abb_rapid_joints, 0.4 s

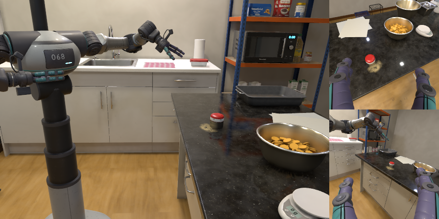R joints 131 58 24 110 34 -55 -54, 317 -121 304, 7 100 -7, 97 -5 25, 83, tips 0 -50 96, 8 49 97, -8 49 97. L joints 138 95 61 124 56 71 -43, 356 387 324, 77 27 -58, 30 -95 -5, 83, tips 0 50 96, 8 -49 97, -8 -49 97. Torso joints 430. Camera 1009 -419 458, -63 70 -34, 74 67 2
T_ROB_R: MoveAbsJ [131.3,57.5,23.8,109.8,33.6,-55.1,-53.6], vmax, fine, tool0;
T_ROB_R: g_MoveTo 83.2;
T_ROB_R: Set_thumb [0.0,-49.8,96.1];
T_ROB_R: Set_index [7.6,49.0,96.9];
T_ROB_R: Set_middle [-7.6,49.0,96.9];
T_ROB_L: MoveAbsJ [138.4,95.3,60.5,123.5,56.0,71.2,-43.3], vmax, fine, tool0;
T_ROB_L: g_MoveTo 83.2;
T_ROB_L: Set_thumb [0.0,50.0,96.0];
T_ROB_L: Set_index [7.6,-49.3,96.7];
T_ROB_L: Set_middle [-7.6,-49.4,96.7];
Set_torso [429.6];

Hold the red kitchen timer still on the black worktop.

T_ROB_L: MoveAbsJ [128.8,89.6,49.5,103.1,44.0,48.7,-35.9], vmax, fine, tool0;
